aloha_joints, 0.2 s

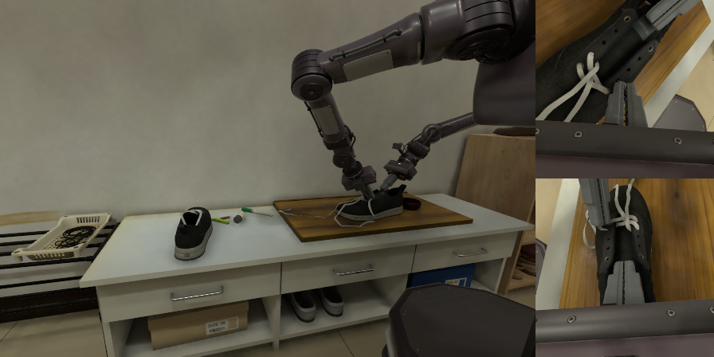R joints 69 32 -103 79 -33 22 -137, 491 9 530, -7 71 -70, 100 10 0, 0. L joints 69 51 -109 95 -27 13 -90, 450 99 513, 6 -66 -75, -66 -59 46, 2. Torso joints 471. Base. Camera -331 704 808, 94 -25 -25, -25 -97 2
[1.209, 0.894, -1.896, 1.661, -0.463, 0.235, -1.567, 0.02, 1.203, 0.551, -1.793, 1.370, -0.573, 0.384, -2.397, 0.00, 0.471, 0.000, 0.000, 0.000]

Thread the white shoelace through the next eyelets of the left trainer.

[1.261, 0.836, -1.890, 1.619, -0.605, 0.270, -1.470, 0.03, 1.207, 0.556, -1.791, 1.379, -0.577, 0.382, -2.394, 0.05, 0.471, 0.000, 0.000, 0.000]
